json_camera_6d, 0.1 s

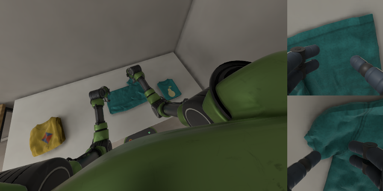R -116 -159 959, -3 36 93, 68 69 -25, 39, tips 0 -29 145, 12 27 147, -12 27 147. L -323 14 885, -3 37 93, 3 -93 37, 43, tips 0 30 145, 12 -30 147, -12 -30 147. Base. Camera 881, 0 -43 -90
{"right": {"position": [-0.116, -0.159, 0.959], "rotation": [0.729, -0.630, 0.269, 0.684, 0.686, -0.247], "gripper": 0.039, "thumb": [0.000, -0.029, 0.145], "index": [0.012, 0.027, 0.147], "middle": [-0.012, 0.027, 0.147]}, "left": {"position": [-0.323, 0.014, 0.885], "rotation": [-0.999, -0.038, -0.020, 0.028, -0.929, 0.370], "gripper": 0.043, "thumb": [0.000, 0.030, 0.145], "index": [0.012, -0.030, 0.147], "middle": [-0.012, -0.030, 0.147]}, "base": [0.000, 0.000, 0.000]}

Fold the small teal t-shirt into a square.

{"right": {"position": [-0.118, -0.193, 0.966], "rotation": [0.752, -0.600, 0.273, 0.659, 0.690, -0.299], "gripper": 0.034, "thumb": [0.000, -0.023, 0.144], "index": [0.012, 0.024, 0.146], "middle": [-0.012, 0.023, 0.146]}, "left": {"position": [-0.346, -0.011, 0.891], "rotation": [-0.999, 0.035, -0.026, -0.043, -0.914, 0.403], "gripper": 0.029, "thumb": [0.000, 0.019, 0.142], "index": [0.012, -0.021, 0.145], "middle": [-0.012, -0.020, 0.145]}, "base": [0.000, 0.000, 0.000]}
